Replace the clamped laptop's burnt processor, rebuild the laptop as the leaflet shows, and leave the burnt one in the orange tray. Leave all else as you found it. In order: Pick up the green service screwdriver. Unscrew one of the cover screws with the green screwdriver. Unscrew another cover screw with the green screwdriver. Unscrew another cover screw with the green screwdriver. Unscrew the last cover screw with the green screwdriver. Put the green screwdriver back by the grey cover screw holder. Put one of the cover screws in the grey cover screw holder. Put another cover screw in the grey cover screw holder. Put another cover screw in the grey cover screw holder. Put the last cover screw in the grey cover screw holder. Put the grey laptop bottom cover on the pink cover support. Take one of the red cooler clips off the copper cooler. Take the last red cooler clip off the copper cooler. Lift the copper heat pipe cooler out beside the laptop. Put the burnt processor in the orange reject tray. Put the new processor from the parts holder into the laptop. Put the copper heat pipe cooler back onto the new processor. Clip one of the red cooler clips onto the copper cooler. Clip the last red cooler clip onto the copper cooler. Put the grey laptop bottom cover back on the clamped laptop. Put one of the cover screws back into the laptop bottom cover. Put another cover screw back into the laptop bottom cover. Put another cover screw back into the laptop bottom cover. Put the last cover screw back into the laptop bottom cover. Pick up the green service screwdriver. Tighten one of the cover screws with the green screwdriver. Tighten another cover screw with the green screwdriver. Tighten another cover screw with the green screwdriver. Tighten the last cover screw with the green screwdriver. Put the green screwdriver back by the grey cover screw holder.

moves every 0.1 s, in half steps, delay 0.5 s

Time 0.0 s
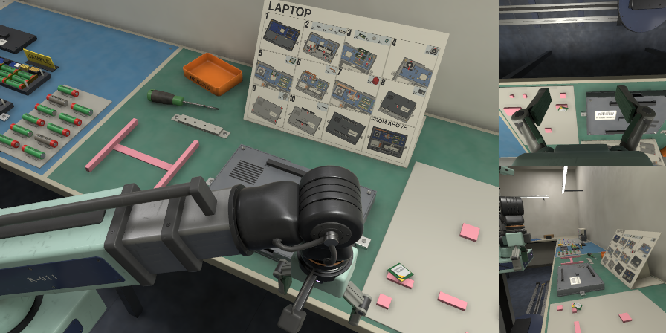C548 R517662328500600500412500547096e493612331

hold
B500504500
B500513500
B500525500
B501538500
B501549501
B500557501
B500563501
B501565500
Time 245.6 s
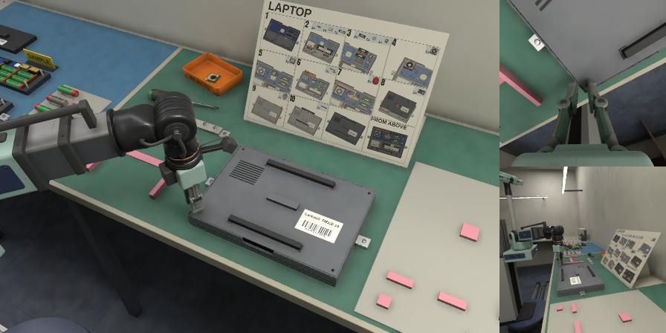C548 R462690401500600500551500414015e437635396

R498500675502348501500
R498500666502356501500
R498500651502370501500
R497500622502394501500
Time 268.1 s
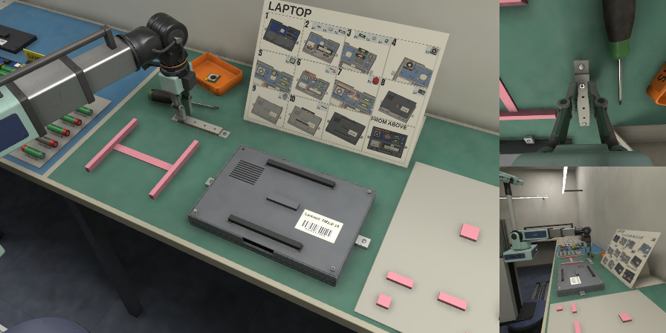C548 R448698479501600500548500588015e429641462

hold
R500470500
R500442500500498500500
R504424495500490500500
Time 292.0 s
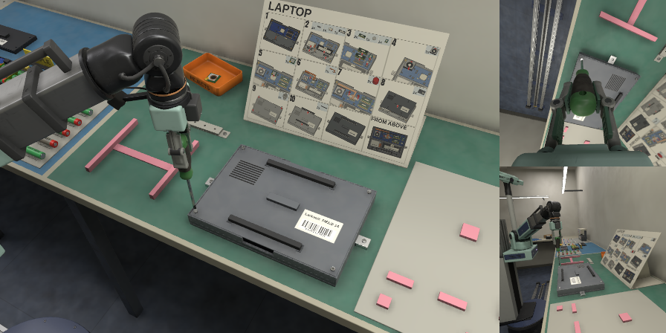C548 R462653398500600500500500600031e439604394

R499500497500334500500
R500500496500332500500
R500500496500332500500
R500498496500332500500
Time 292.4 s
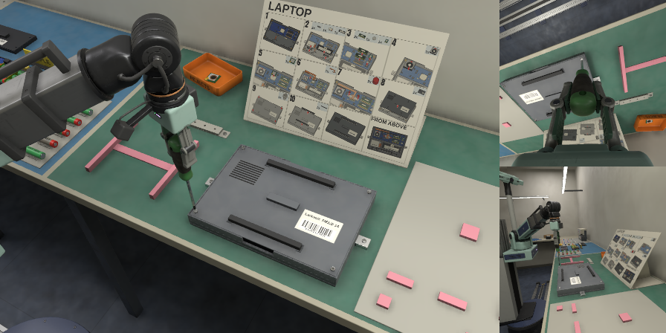C548 R461653398500600500429500571031e438604394

R502500496500340500500
R501506498501382498500
R501512498501438498500
R500510500500520500500
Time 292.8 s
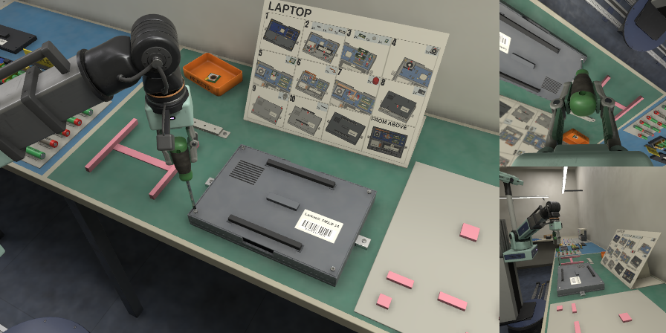C548 R461653398500600500402500479031e438604393

R499506502500586500500
R498502504500634500500
R498502504498654499500
R500502504500662500500
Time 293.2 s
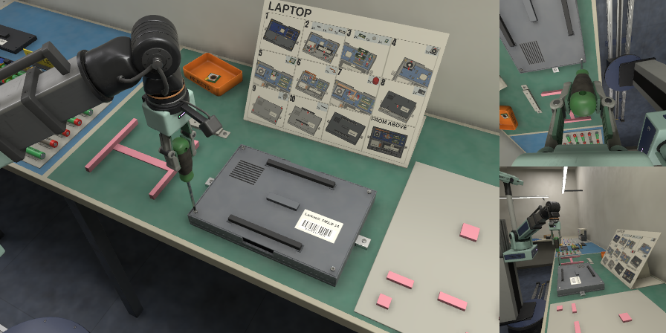C548 R461653397500600500445500416031e438604393

R501502503500666500500
R501502503500668500500
R503502503500668500500
R503502503500668500500
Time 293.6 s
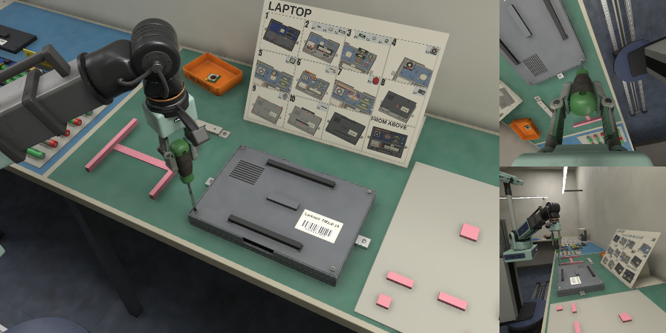C548 R461654398500600500416500445031e438605393

R504502502500668500500
R504500502500668500500
R504500500500668500500
R504500500500668500500
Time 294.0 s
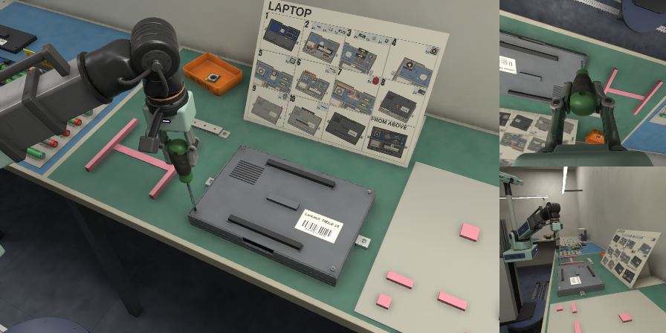C548 R461654398500600500402500519031e438605393

R503500499500668500500
R503500497500668500500
R503500497500668500500
R502500496500668500500
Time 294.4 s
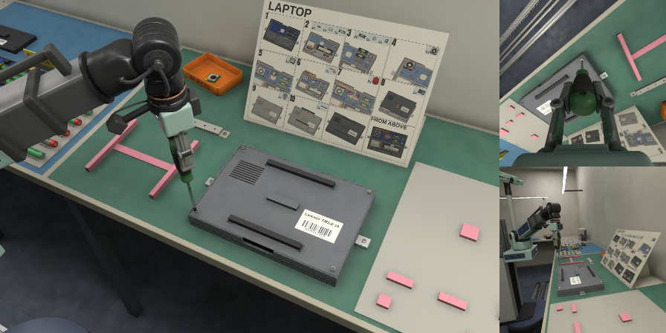C548 R461654398500600500453500588031e438606394

R502500496500666500500
R500500496500666500500
R500500496500668500500
R499500497500668500500
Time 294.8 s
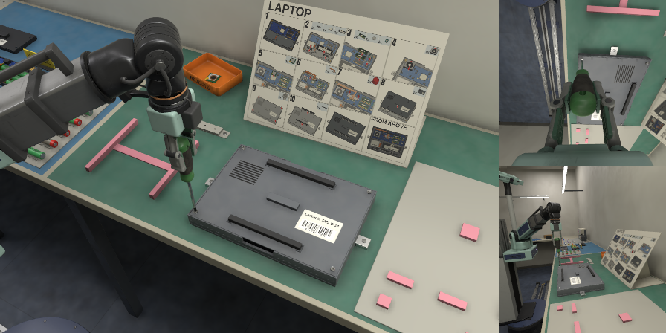C548 R462654398500600500550500587031e439605394

R499500497500660500500
R498500499500618500500
R498500499500570500500
hold
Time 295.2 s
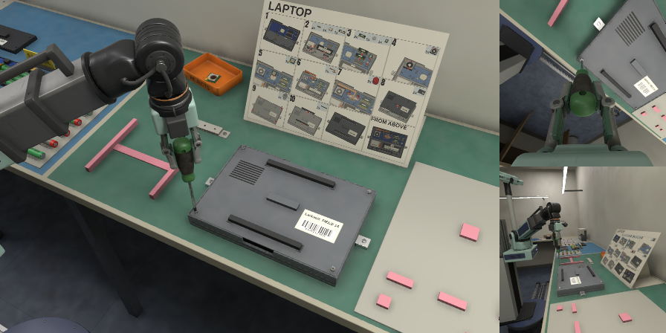C548 R462654398500600500599500516031e439606393

R500500500
hold
hold
R500496500
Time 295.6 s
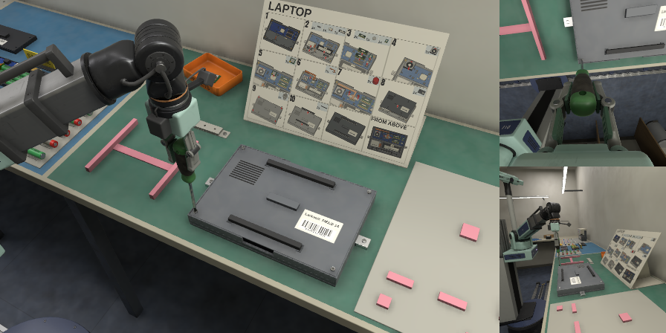C548 R462655397500600500581500442031e439606393

R500490500500492500500
R500490500500450500500
R502492501500402500500
R502496501500364500500
R501498503500344500500
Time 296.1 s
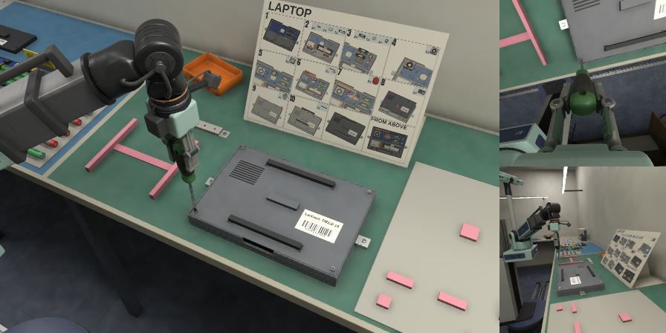C548 R462655397500600500576500435031e439606393

R501500503500338500500
R500500504500334500500
R500500504500334500500
R498500504500332500500
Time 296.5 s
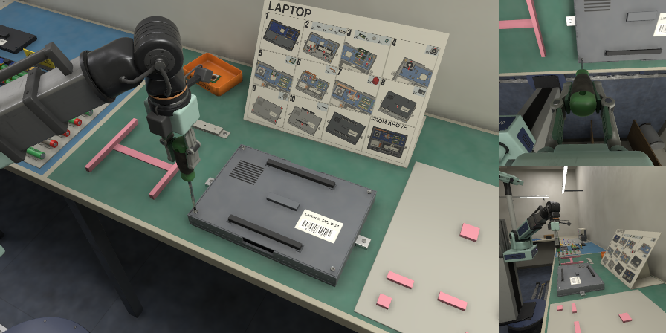C548 R462653397500600500592500460031e439605393

R498500504500332500500
R497500503500332500500
R497500503500332500500
R497500501500332500500
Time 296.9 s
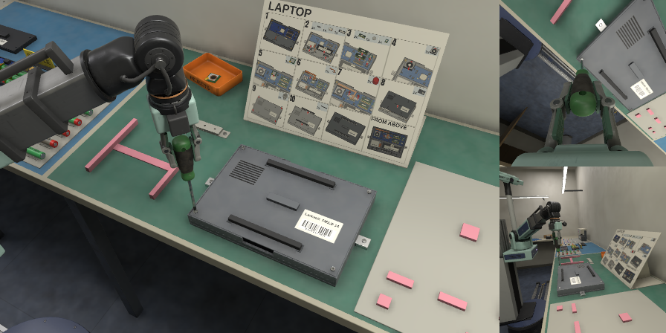C548 R462653398500600500590500543031e439604393

R496498500500332500500
R496498500500332500500
R496498498500332500500
R496500498500332500500
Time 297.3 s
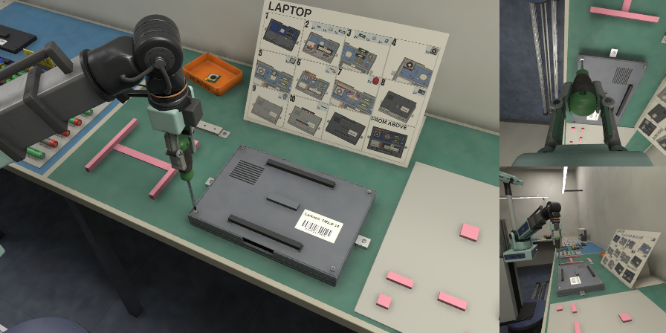C548 R462653398500600500523500597031e439605394

R497500497500332500500
R497500497500332500500
R497500497500332500500
R500500496500334500500
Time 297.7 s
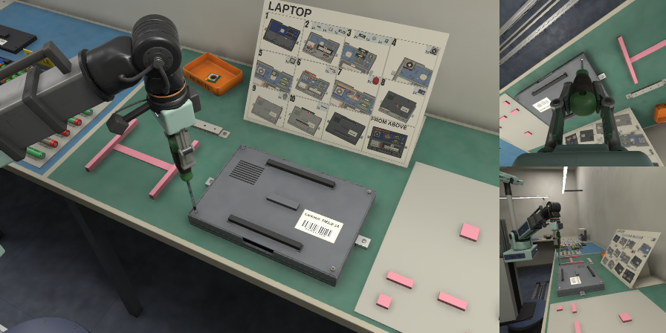C548 R461653398500600500438500578031e438604394

R500500496500334500500
R502500496500340500500
R501506498500382500500
R501512498500438500500
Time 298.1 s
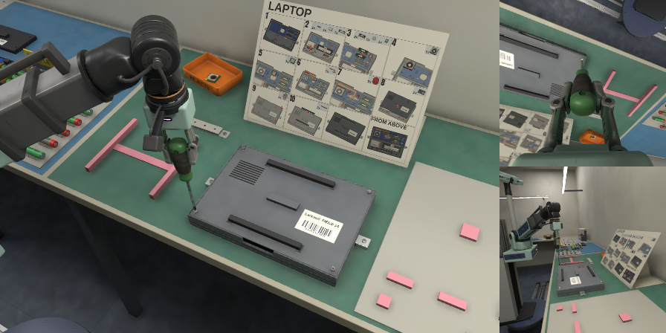C548 R461653398500600500400500501031e438605393

R500512500501518498500
R499508502500586500500
R498504504500634500500
R500504504500656500500
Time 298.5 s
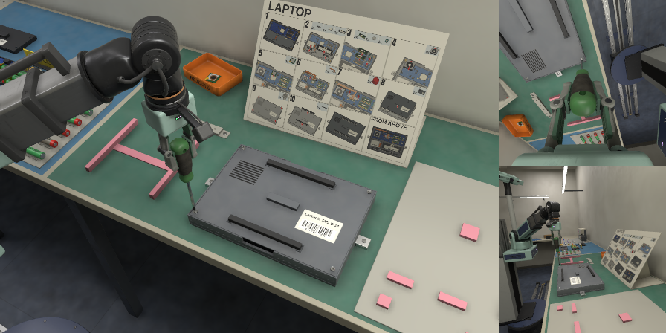C548 R461653397500600500435500424031e438605393

R500504504500666500500
R501504503500668500500
R503504503500670500500
R503504503500670500500
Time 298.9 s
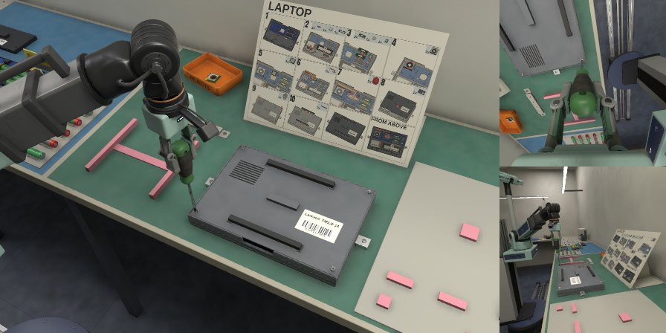C548 R461655397500600500430500429031e438606393

R503504503500670500500
R504504502500670500500
R504504500500670500500
R504504500500670500500
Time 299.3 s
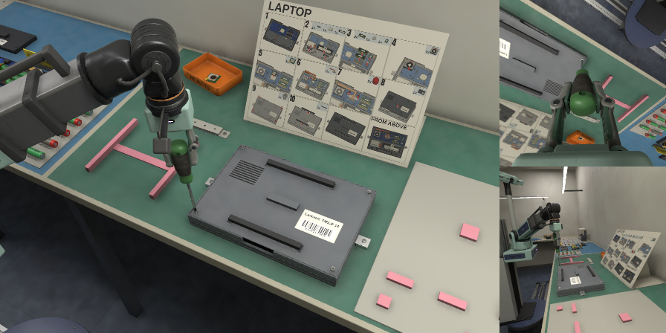C548 R461655398500600500400500507031e437606393

R504504500500670500500
R505504498500670500500
R503504497500670500500
R503504497500670500500
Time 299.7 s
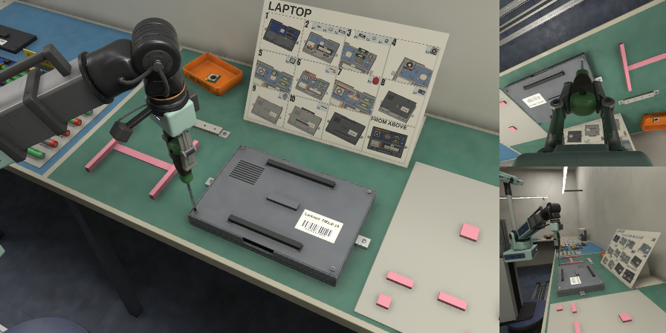C548 R461655398500600500443500582031e438606394

R502504496500670500500
R502504496500670500500
R502504496500670500500
R500504496500670500500
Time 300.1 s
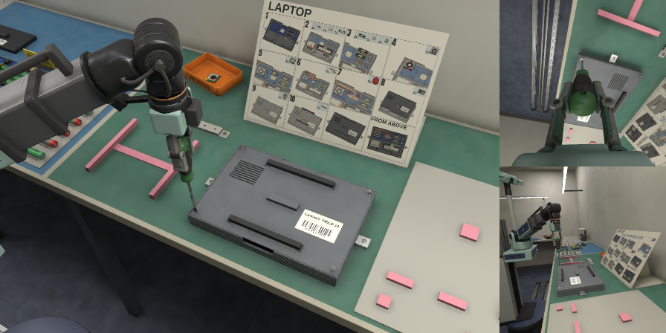C548 R462655398500600500529500596031e438606394

R499504497500670500500
R497504497500662500500
R499498497500620500500
R500492500500564500500
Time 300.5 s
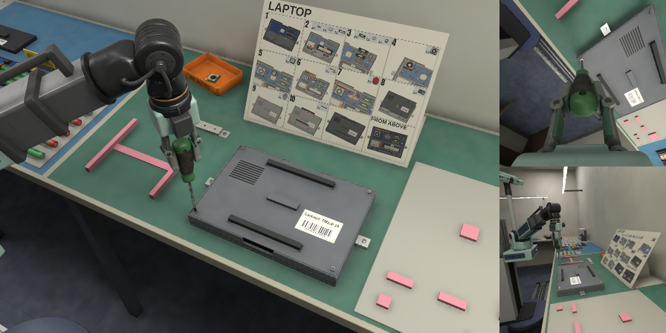C548 R462655398500600500593500537031e439606393

R502492501500482500500
R502492501500414500500
R501496503500366500500
R501498503500346500500
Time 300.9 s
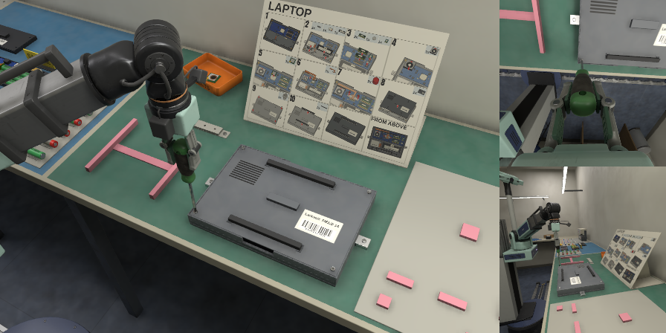C548 R462655397500600500592500462031e439606393

R500500504500338500500
R500500504500334500500
R500500504500332500500
R498500504500332500500
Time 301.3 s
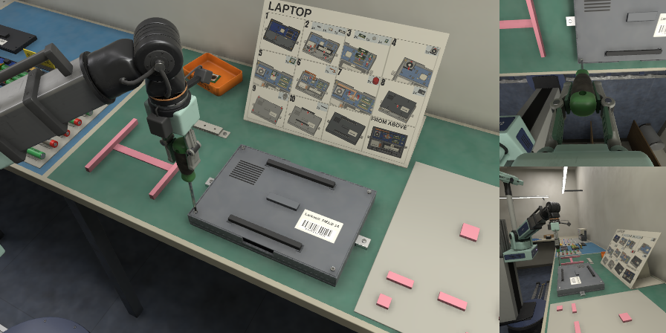C548 R462654397500600500592500460031e439605393

R498498504500332500500
R497500503500332500500
R497498501500332500500
R497500501500332500500
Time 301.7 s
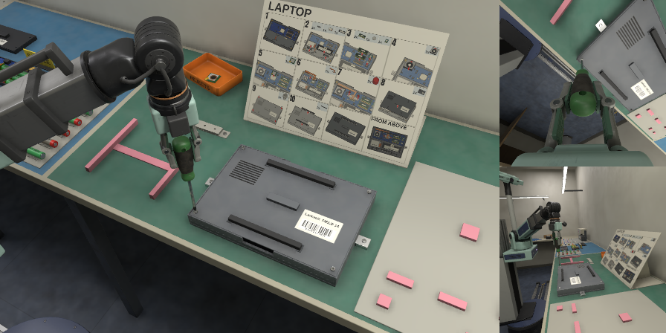C548 R462654398500600500594500533031e439605393

R496500500500332500500
R496500500500334500500
R496500498500334500500
R496500498500332500500
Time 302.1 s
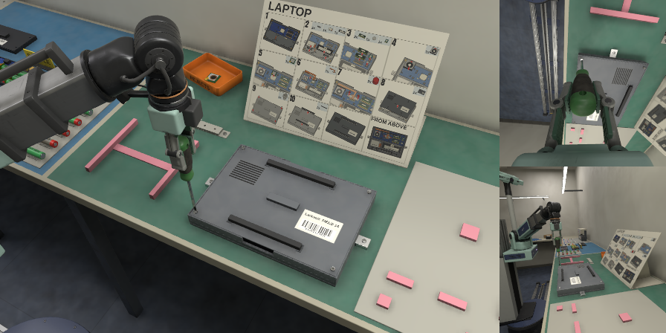C548 R462654398500600500522500597031e439605394

R497500497500332500500
R497498497500332500500
R498498495500332500500
R500498496500332500500
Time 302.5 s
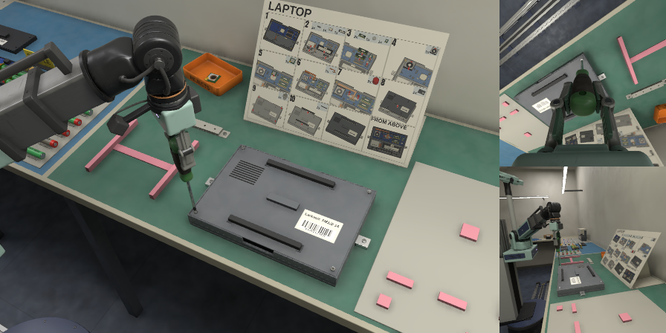C548 R461654398500600500438500579031e438605394

R500500496500332500500
R502500496500340500500
R501500498500382500500
R501500498500430500500
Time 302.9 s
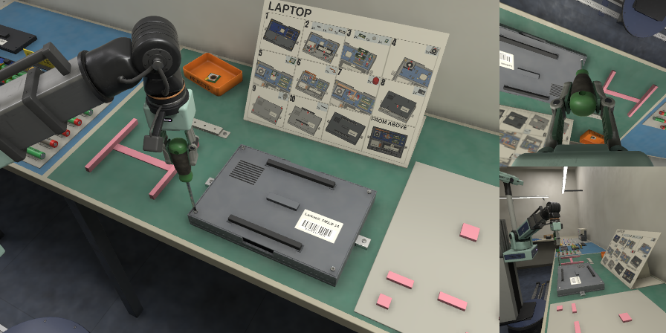C548 R461654398500600500400500501031e438605394

R500500500
hold
hold
hold
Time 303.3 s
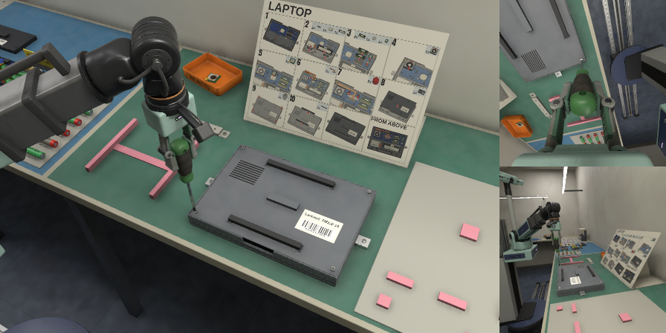C548 R461654397500600500435500424031e438605393

R500506500
R500510500500508500500
R499510502501550498500
R499506502500598500500
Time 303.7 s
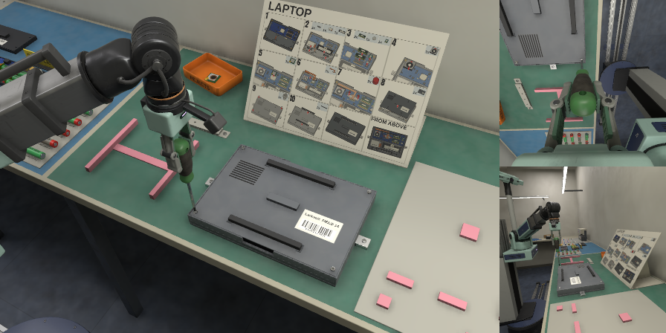C548 R461654397500600500452500412031e438605393

R498504504500636500500
R500504504500656500500
R500504504500664500500
R501504503500668500500
R503504503500668500500
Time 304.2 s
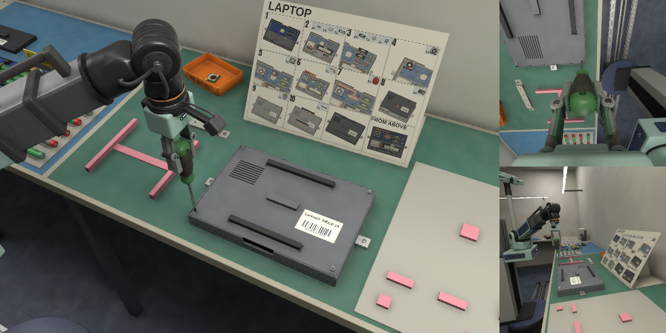C548 R461655397500600500447500415031e438606393

R503504503500668500500
R504504502500668500500
R504504502500670500500
R504504500500670500500
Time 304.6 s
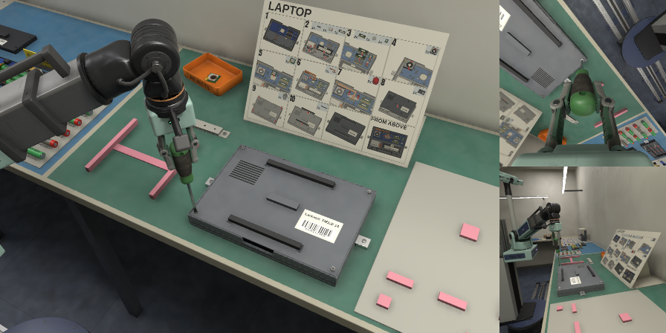C548 R461655398500600500403500474031e437606394

R504504500500670500500
R504504500500668500500
R505504498500668500500
R503504497500668500500
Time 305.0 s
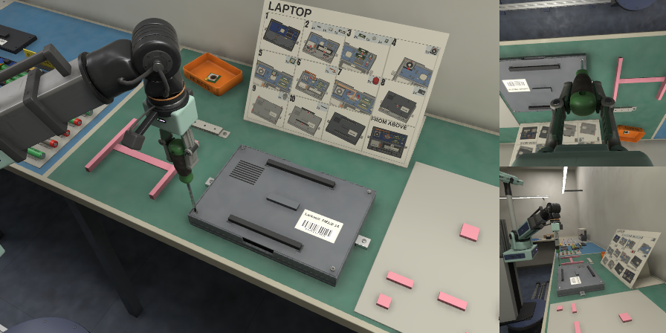C548 R461655398500600500419500559031e438606394

R503504497500670500500
R502504496500670500500
R502504496500670500500
R500504496500668500500
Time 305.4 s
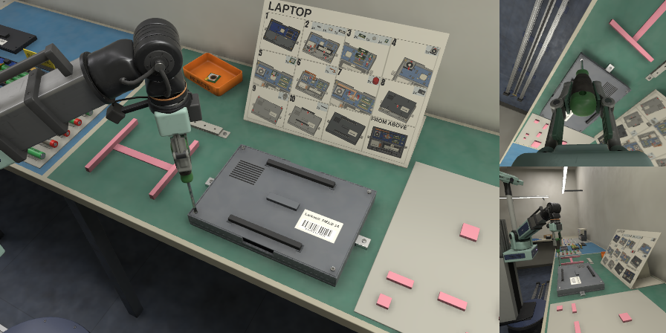C548 R462655398500600500496500600031e438606394

R500504496500668500500
R499504497500668500500
R499504497500660500500
R499498497500620500500
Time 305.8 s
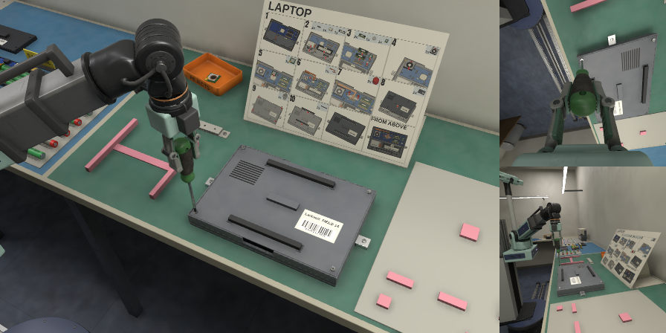C548 R462655398500600500575500566031e439606394

R498492499500564500500
R500492500500482500500
R502492501500414500500
R503496503500366500500
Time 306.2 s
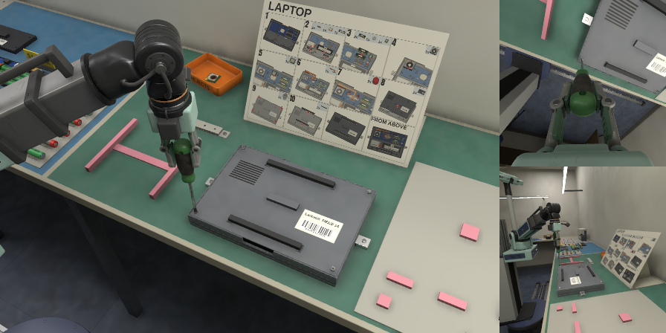C548 R462655397500600500598500483031e439606393

R503498503500344500500
R500498504500336500500
R500500504500334500500
R500500504500334500500
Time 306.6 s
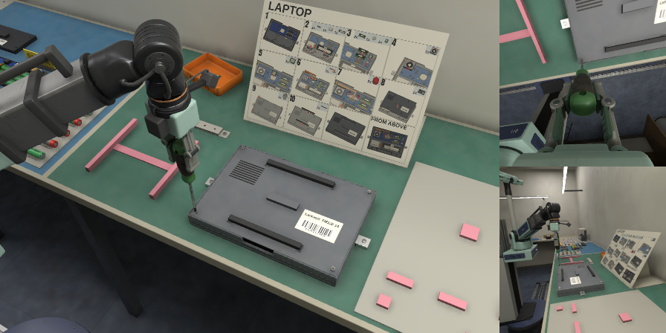C548 R462654397500600500581500441031e439605393

R498500504500334500500
R498500504500334500500
R497500503500332500500
R497500501500332500500
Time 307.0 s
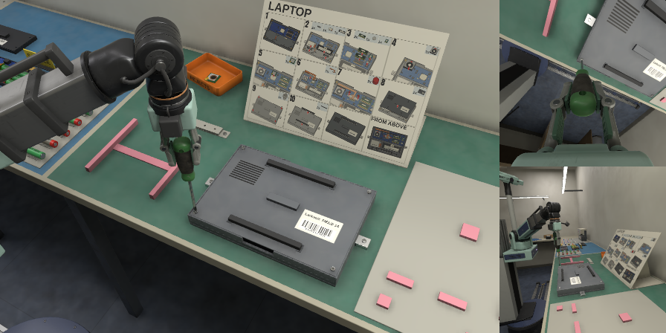C548 R462654398500600500599500512031e439605393

R496500500500332500500
R496498500500332500500
R496498500500332500500
R496498498500332500500
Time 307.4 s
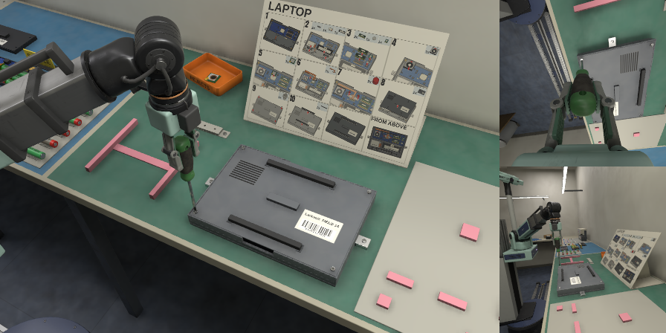C548 R462654398500600500553500585031e439605394

R496500498500332500500
R497500497500332500500
R497500497500332500500
R500500496500332500500
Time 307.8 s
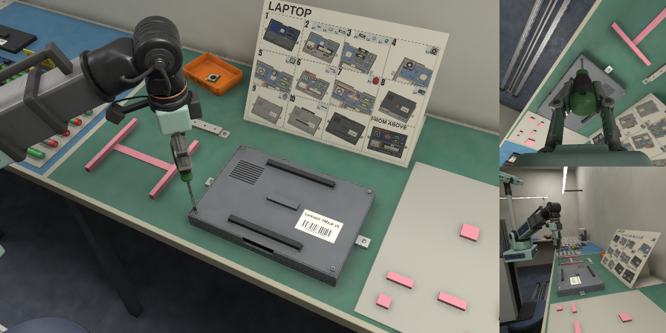C548 R462654398500600500478500598031e438605394

R500500496500332500500
R500500496500332500500
R502500496500342500500
R501506498501382498500
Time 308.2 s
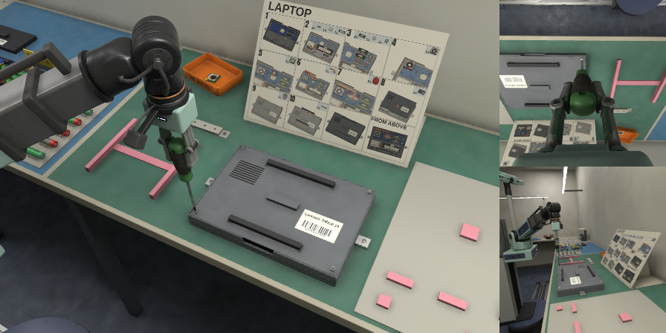C548 R461654398500600500406500533031e438605394

R501512498
R500512500
R500508500500490500500
hold
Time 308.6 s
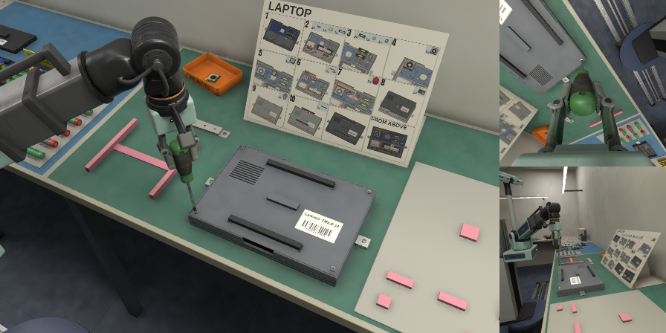C548 R461654398500600500410500457031e438605393

hold
hold
R500506500500536500500
R499506502500572500500
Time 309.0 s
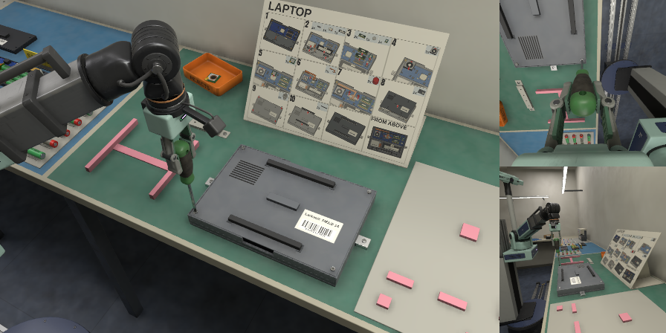C548 R461655397500600500451500413031e438606393

R499506502500604500500
R498506504500618500500
R500506504500624500500
R501506503500624500500
